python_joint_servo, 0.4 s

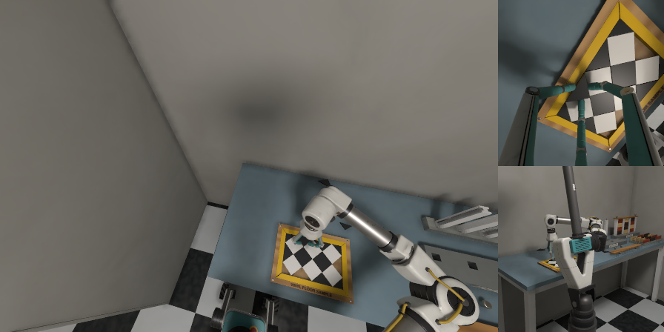R joints 113 50 -88 111 -83 103 58, 496 -184 31, -5 -11 -99, -100 -6 5, 30, tips 0 -19 200, 18 11 199, -19 12 200. Torso joints 161. Base. Camera 280 9 860, 54 13 -83, 23 -97 -1
arm.servo_j([1.973, 0.872, -1.534, 1.941, -1.454, 1.791, 1.017])
arm.gripper.move(0.030)
arm.move_thumb(0.000, -0.019, 0.200)
arm.move_index(0.018, 0.011, 0.199)
arm.move_middle(-0.019, 0.012, 0.200)
torso.move(0.161)
base.move(0.000, 0.000, 0.000)

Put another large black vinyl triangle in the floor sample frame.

arm.servo_j([1.978, 0.866, -1.536, 1.936, -1.450, 1.792, 1.018])
arm.gripper.move(0.032)
arm.move_thumb(0.000, -0.021, 0.200)
arm.move_index(0.020, 0.012, 0.199)
arm.move_middle(-0.021, 0.013, 0.200)
